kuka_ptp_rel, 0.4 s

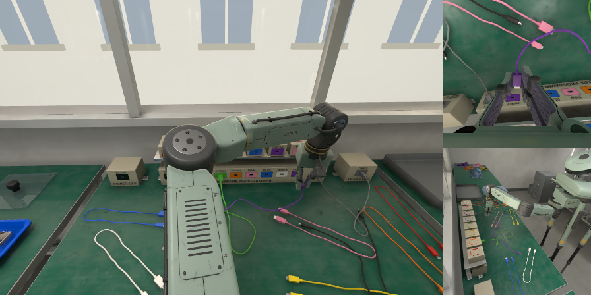R joints -33 108 92 88 -100 -85 -63, 802 -114 106, 15 2 -99, -12 99 0, 16. Torso joints 597. Base. Camera 242 22 568, 82 21 -54, 25 -97 0

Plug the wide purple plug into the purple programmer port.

PTP_REL {A1 8.30, A2 -3.37, A3 4.90, A4 -13.28, A5 2.49, A6 1.04, A7 -1.68}
GRIP(0.3)
